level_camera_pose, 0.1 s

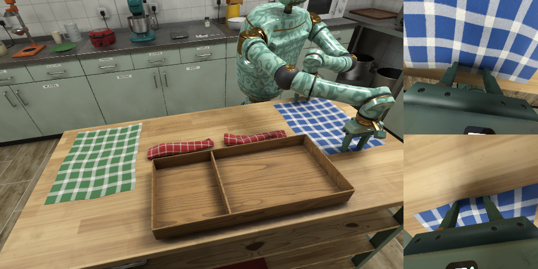R 548 591 604, 1 100 1, -99 1 -14, 56. L 490 590 973, -1 100 0, -99 -1 -13, 56. Base. Camera 606, -4 63 77, 100 6 0
R637648401501600501401501486056 L622648493499600500401499487056 B500500500

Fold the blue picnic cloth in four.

R637649401501600501401501486056
